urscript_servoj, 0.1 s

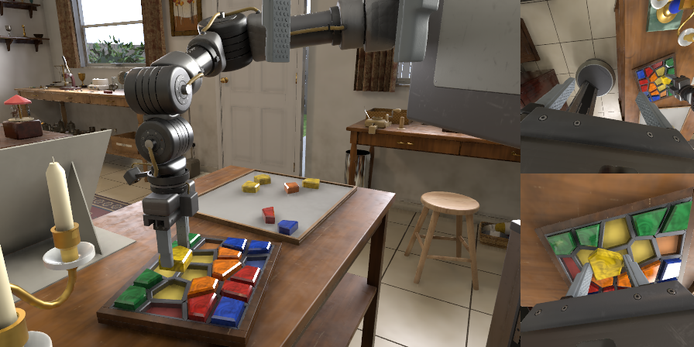R joints 85 22 -108 84 -70 -3 -4, 551 -194 78, -1 0 -100, -41 -91 1, 56. L joints 148 19 -124 125 -49 38 -137, 401 149 418, 0 0 -100, 49 -87 0, 110. Torso joints 784. Base. Camera 506 419 406, -17 -94 -29, -98 18 0
servoj([1.4758, 0.3850, -1.8823, 1.4602, -1.2215, -0.0441, -0.0731]) # right
rq_move(126) # right
servoj([2.5758, 0.3280, -2.1644, 2.1834, -0.8534, 0.6547, -2.3899]) # left
rq_move(0) # left
set_torso([0.784])
set_base([0.000, 0.000, 0.0000])

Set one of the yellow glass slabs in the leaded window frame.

servoj([1.4678, 0.2941, -1.9002, 1.3693, -1.1969, -0.0236, -0.2063]) # right
rq_move(148) # right
servoj([2.5762, 0.3262, -2.1623, 2.1835, -0.8526, 0.6554, -2.3869]) # left
set_base([0.000, 0.000, 0.0004])
